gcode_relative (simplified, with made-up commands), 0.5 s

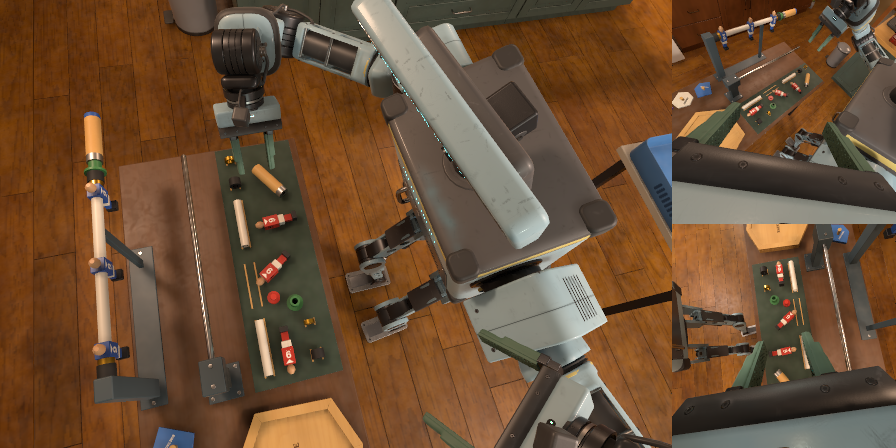R 408 -172 353, 6 52 -85, 100 -2 6, 47. L 253 291 557, 37 -65 -66, -83 -55 8, 110. Base. Camera 445 239 1075, -19 -32 -93, -95 31 9

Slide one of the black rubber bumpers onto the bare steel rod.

T1 G91 G1 X16.9 Y-53.0 Z-90.0 A-7.8 B0.5 C-2.9 S47.1
